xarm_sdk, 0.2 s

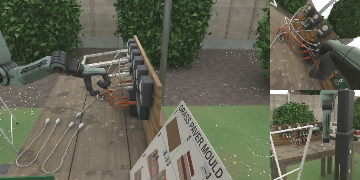R 483 -426 144, 34 -21 -92, 94 11 32, 15, tips 22 32 128, 23 80 130, 8 52 89, -13 48 79. Base. Camera -85 -1376 613, 58 72 -38, 79 -62 3
arm.set_servo_cartesian([483.0, -425.8, 143.9, 160.8, 13.5, 92.3])
arm.set_gripper_position(108)
arm.move_thumb(22.2, 32.5, 128.2)
arm.move_index(23.0, 80.2, 130.2)
arm.move_middle(8.0, 52.2, 89.1)
arm.move_ring(-13.3, 48.5, 79.3)
base.move(0.0, 0.0, 0.0)

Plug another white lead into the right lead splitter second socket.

arm.set_servo_cartesian([461.0, -429.0, 137.1, 163.5, 8.1, 85.8])
arm.set_gripper_position(112)
arm.move_thumb(22.2, 32.4, 128.3)
arm.move_index(22.9, 80.2, 130.2)
arm.move_middle(8.0, 53.0, 88.6)
arm.move_ring(-13.3, 48.5, 79.4)
base.move(0.2, 0.0, 0.0)
